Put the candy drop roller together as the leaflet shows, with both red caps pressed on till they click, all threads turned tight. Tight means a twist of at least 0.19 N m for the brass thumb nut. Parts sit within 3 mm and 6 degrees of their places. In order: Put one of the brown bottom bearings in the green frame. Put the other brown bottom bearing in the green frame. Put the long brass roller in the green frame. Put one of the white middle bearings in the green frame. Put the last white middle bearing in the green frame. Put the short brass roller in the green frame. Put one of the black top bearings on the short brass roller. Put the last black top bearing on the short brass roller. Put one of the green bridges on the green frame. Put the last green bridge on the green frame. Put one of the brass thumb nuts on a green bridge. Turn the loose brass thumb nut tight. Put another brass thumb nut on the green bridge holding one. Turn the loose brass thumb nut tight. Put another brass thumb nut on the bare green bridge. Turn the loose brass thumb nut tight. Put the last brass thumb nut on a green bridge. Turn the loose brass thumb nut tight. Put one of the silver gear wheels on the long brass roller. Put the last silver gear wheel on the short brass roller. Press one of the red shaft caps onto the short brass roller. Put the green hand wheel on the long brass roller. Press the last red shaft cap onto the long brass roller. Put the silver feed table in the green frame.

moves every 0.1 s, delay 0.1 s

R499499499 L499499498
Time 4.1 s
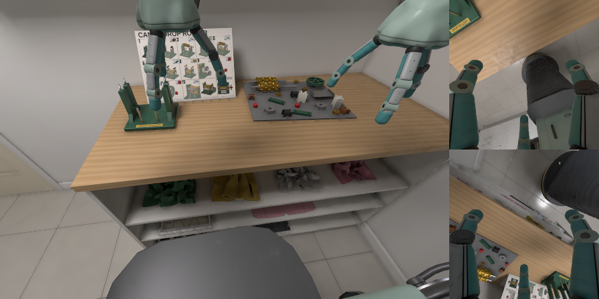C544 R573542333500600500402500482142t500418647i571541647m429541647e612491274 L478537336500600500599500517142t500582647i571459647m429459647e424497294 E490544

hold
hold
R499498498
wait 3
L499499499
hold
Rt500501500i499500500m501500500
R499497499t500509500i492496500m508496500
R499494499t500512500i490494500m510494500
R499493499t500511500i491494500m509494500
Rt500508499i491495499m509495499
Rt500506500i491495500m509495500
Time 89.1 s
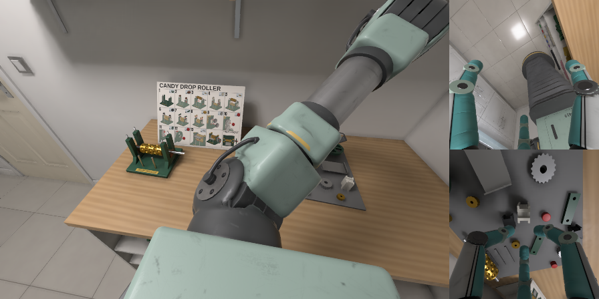C542 R581623380500600500412500453039t500473647i524514647m477514647e569512333 L393538245500600500518500598142t500582647i571459647m429459647e414498181 E420542

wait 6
R500499500
hold
hold
hold
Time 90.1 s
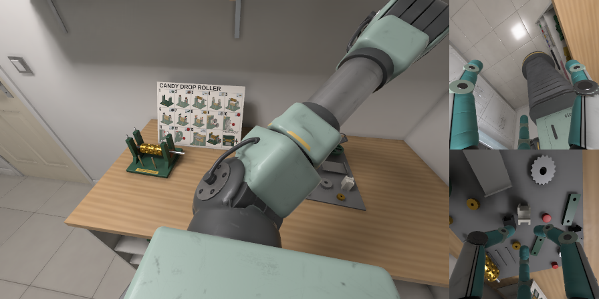C542 R581623380500600500411500454039t500473647i524514647m477514647e569512333 L393538245500600500518500598142t500582647i571459647m429459647e414498181 E420542

hold
R500507499500499500500
R500515499
R499521499500498500500
R499522499
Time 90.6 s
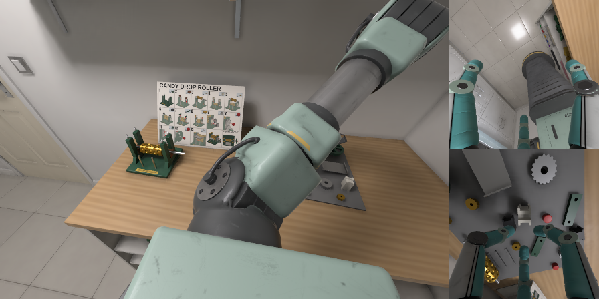C542 R581625380500600500412500453039t500473647i524514647m477514647e569513334 L393538245500600500518500598142t500582647i571459647m429459647e414498181 E420542

R500521499
R501519499
R501513499
hold
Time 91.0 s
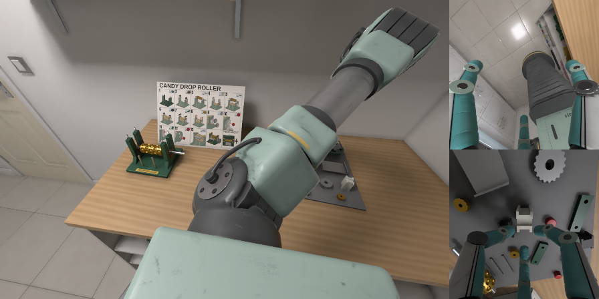C542 R581632380500600500412500452039t500473647i524514647m477514647e570518336 L393538245500600500518500598142t500582647i571459647m429459647e414498180 E420542

hold
Rt500504500i496498500m504497500
Rt500505500
Rt500505500i495497500m505497500
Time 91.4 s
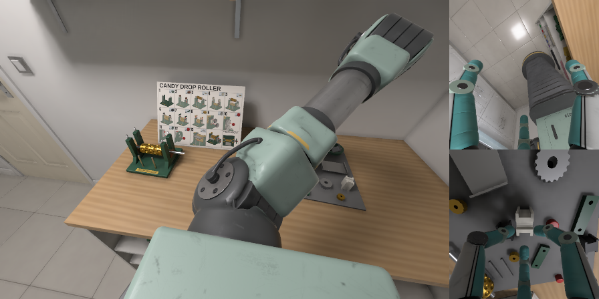C542 R581634380500600500412500452037t500474647i523513647m477514647e570520337 L393538245500600500518500598142t500582647i571459647m429459647e414498180 E420542

Rt500505500i495497500m505497500
Rt500502499i496498498m504498498
Rt500505497i493495496m506496496
Rt500507496i490493494m508495495
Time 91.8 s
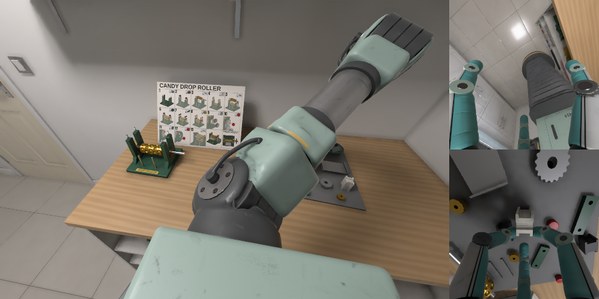C542 R581634380500600500412500452027t500478647i519512647m483510647e570520337 L393538245500600500518500598142t500582647i571459647m429459647e414498181 E420542

Rt500508497i492493496
hold
Ri494492497m502499500
hold
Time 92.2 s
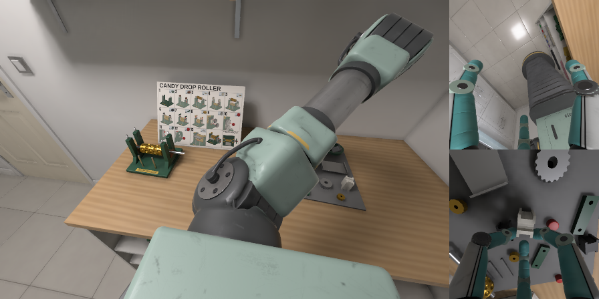C542 R581634380500600500412500452019t500480646i516512646m490505642e570520337 L393538245500600500518500598142t500582647i571459647m429459647e414498180 E420542

Ri494491496
hold
R501497499
R501493499
R501487499i495490496
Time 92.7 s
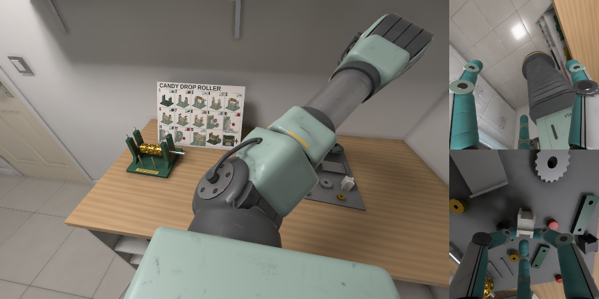C542 R581634380500600500412500452018t500480646i516512646m491505642e570520337 L393538245500600500518500598142t500582647i571459647m429459647e414498180 E420542

R500481498
R500474498
R500465498
R500462499
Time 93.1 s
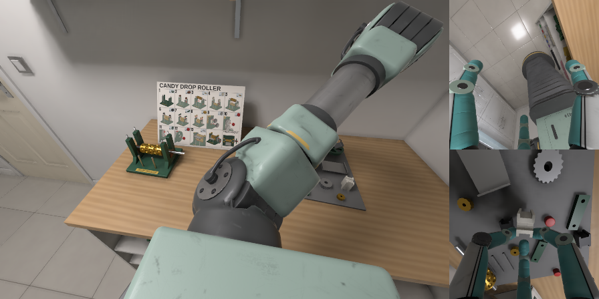C542 R581628380500600500412500452018t500479646i517512646m491505642e569516336 L393538245500600500518500598142t500582647i571459647m429459647e414498180 E420542

R501463499
R501472499
hold
hold
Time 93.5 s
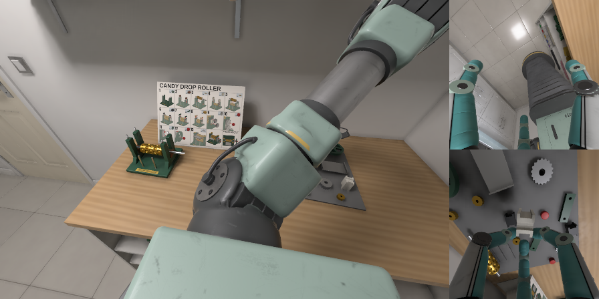C542 R581617380500600500412500452018t500479646i517512646m491505642e568509332 L393538245500600500518500598142t500582647i571459647m429459647e414498181 E420542

Ri495490497
hold
hold
R493489499500499500500
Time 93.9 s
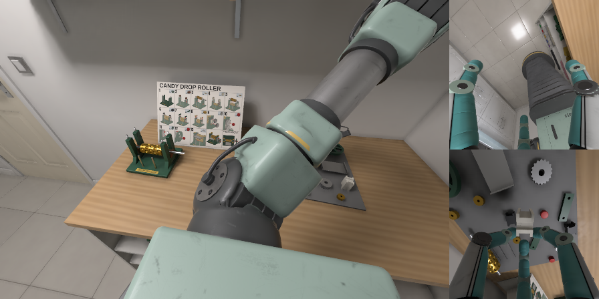C542 R581617380500600500412500452019t500479646i518511646m491505642e567508331 L393538245500600500518500598142t500582647i571459647m429459647e414498181 E420542

R482480500500497500500
R463475501500490500500
R447478502501482500500e478476501
R434483502501477500500e475478504
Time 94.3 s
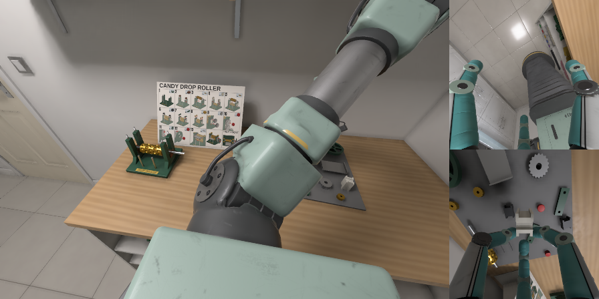C542 R574611380500600500415500447019t500479646i518511646m491505642e564504331 L393538245500600500518500598142t500582647i571459647m429459647e414498181 E420542

R430486503501476501500e473480507
R428487503501477501500e469481510
R429487503501477501500e468483512
R428487502501477501500e467485513
